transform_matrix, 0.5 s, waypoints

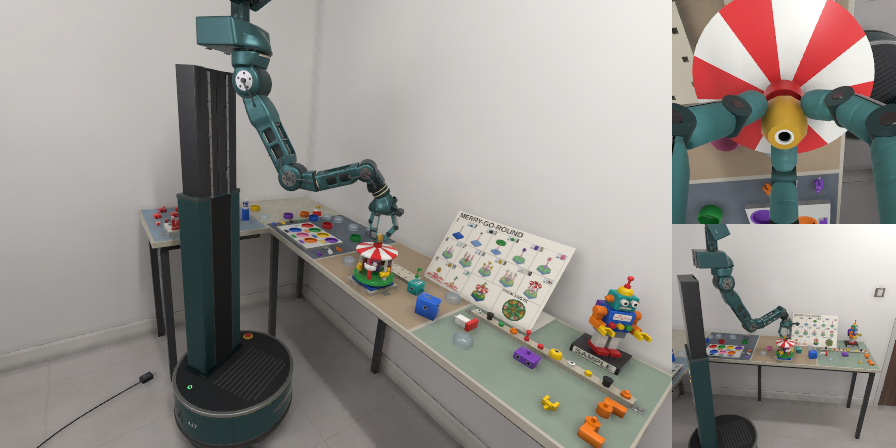R 565 89 989, 0 0 -100, -92 -38 0, 27, tips 0 -21 152, 19 11 152, -19 11 152. Base. Camera 834 -993 1391, -36 88 -32, 91 40 9
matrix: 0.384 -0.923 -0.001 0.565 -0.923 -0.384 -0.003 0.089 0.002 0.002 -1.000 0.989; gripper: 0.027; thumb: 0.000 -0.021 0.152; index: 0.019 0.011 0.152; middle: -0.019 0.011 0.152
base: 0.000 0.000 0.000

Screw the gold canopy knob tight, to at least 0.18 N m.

matrix: 0.946 -0.325 -0.001 0.564 -0.325 -0.946 -0.008 0.090 0.002 0.008 -1.000 0.989; gripper: 0.032; thumb: 0.000 -0.025 0.152; index: 0.021 0.013 0.152; middle: -0.021 0.012 0.151
